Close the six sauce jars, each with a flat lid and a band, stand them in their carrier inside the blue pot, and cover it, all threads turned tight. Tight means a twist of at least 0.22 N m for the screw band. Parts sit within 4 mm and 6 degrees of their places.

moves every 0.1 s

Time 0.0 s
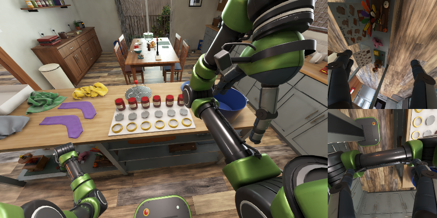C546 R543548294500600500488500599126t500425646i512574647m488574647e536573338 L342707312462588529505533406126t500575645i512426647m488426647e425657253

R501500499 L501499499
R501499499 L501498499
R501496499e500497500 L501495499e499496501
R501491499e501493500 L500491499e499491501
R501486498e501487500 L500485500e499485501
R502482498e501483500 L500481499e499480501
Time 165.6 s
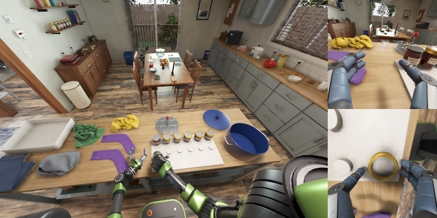C546 R490736324500600500522500402081t500450646i512549647m488549647e555662248 L451716343499513599600500501076t500547645i512454647m488454646e449661218

hold
hold
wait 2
Rt500507500i500492500m500492500
Rt500502500i500498500m500498500
Rt500512499i500491500m500490500
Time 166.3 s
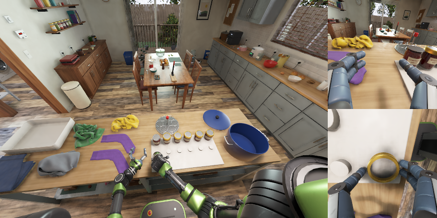C546 R490737324500600500522500402074t500454646i512545647m488545647e554662248 L451716343499513599600500501076t500547645i512454647m488454646e449661218

Rt500504500i500495500m500495500
Rt500504500
Rt500506499i500496499m500496499
Rt500517497i500488498m500488498
Rt500527494i500481497m500481497
R501495499m500481497
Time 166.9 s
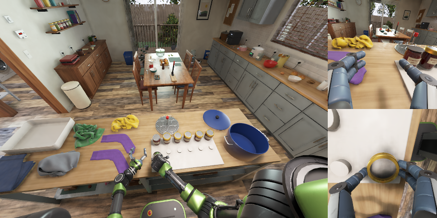C546 R490737324500600500522500402064t500460645i512542646m488541646e554662248 L451716343499513599600500501076t500547645i512454647m488454646e449661218

R501486499t500522496
R500471503t500518497i500485498m500485498
R499456509t500515498i500487499m500487499
R499444518t500513498i500489499m500489499
R498435525t500512499m500490499
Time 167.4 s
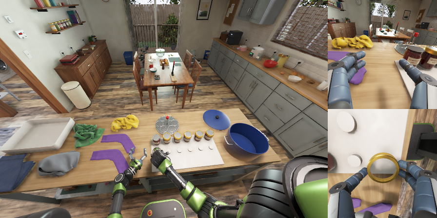C546 R489725327500600500522500402064t500460645i512542647m488541646e554662248 L451716343499512599600500501076t500547645i512454647m488454646e449661218

R496437538t500511499i500489499
R495448551
R493465565t500512499
R493481574
R493492576t500513498m500489499
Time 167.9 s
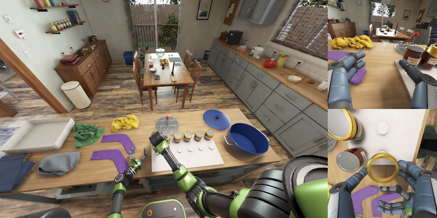C546 R487706351500600500522500402065t500459645i512542647m488541646e543660263 L451716343499513599600500501076t500547645i512454647m488454646e449661218

R494499572
R496504559
R499509543
R500511526
R500509512
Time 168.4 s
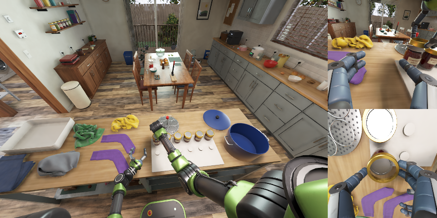C546 R485708371500600499522499402065t500460645i512542647m488541646e535653280 L451716343499513599600500501076t500547645i512454647m488454646e450660217

R499506503
R498504499
hold
R499501499
hold
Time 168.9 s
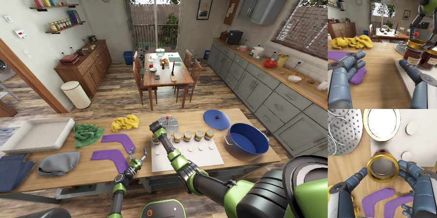C546 R484710372500600500522500402065t500460645i512542647m488541646e534652281 L451716343499513599600500501076t500547645i512454647m488454646e450660217

hold
hold
R500501499 L511502501
R500503500 L523506503
R500505500 L540512506
R501507500 L554517509
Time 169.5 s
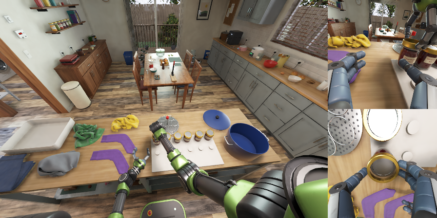C546 R484711372500600500522500402065t500460645i512542647m488541646e534652282 L457717344499512599600500501076t500547645i512454647m488454646e448661218

R501508499 L566521511500501500500
R501508499 L571523513
R501507499 L564523524499499500500
R501506499 L552522537499497500500
R501504499500506500500 L532518546499495500500
